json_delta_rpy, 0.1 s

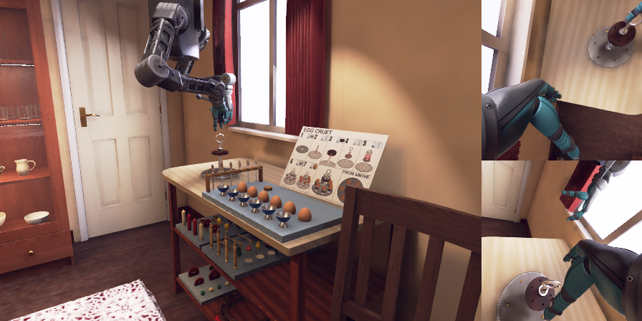R 203 -66 250, -1 0 -100, 10 100 0, 70, tips 15 -12 123, 15 101 125, 6 44 75, -10 40 66. L 143 241 284, -70 11 -71, -71 5 70, 96, tips 15 12 123, 21 -106 124, 4 -106 125, -13 -107 122. Base. Camera 530 -1706 436, -13 97 -21, 99 13 -1

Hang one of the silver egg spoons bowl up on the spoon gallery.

{"right": {"position": {"x": 6.0, "y": 0.8, "z": 5.0}, "rotation": {"roll": 0.0, "pitch": 0.0, "yaw": -0.5}, "grip": 0.62, "thumb": {"thumb_x": 0.4, "thumb_y": 11.0, "thumb_z": 1.0}, "index": {"index_x": 0.1, "index_y": -9.1, "index_z": 1.9}}}
